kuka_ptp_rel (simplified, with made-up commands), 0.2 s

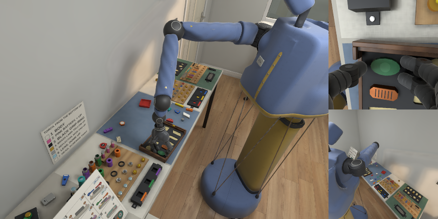R joints 95 4 -129 86 -46 14 -144, 739 111 860, -10 10 -99, 74 -66 -14, 51, tips 0 -38 177, 15 36 178, -15 36 178. Torso joints 842. Base. Camera 972 944 1901, -20 -75 -63, -98 20 7

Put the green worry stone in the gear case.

PTP_REL {A1 0.70, A2 0.32, A3 0.29, A4 0.67, A5 -0.30, A6 0.25, A7 0.21}
GRIP(52.0)
